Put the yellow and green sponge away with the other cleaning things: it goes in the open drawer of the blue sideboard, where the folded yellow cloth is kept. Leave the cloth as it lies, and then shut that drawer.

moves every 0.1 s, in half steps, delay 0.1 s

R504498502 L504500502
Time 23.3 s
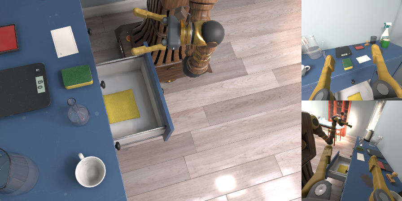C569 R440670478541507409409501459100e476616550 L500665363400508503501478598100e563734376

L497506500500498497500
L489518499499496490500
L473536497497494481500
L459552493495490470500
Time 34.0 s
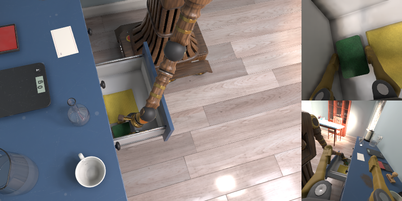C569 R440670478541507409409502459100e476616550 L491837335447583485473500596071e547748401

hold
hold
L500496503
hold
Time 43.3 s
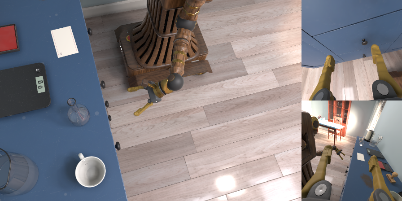C569 R440670478541507409409502459100e476616550 L502789355421557478473500596100e562755441

hold
hold
hold
hold
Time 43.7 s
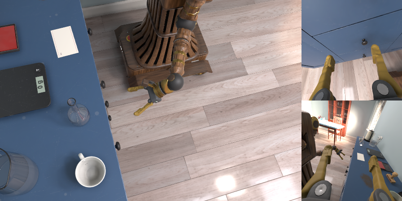C569 R440670478541507409409502459100e476616550 L502789355421557478473500596100e562755441

hold
hold
hold
hold
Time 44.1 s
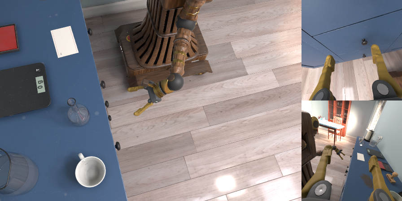C569 R440669478541507409409502459100e476616550 L502789355421557478473500596100e562755441

done
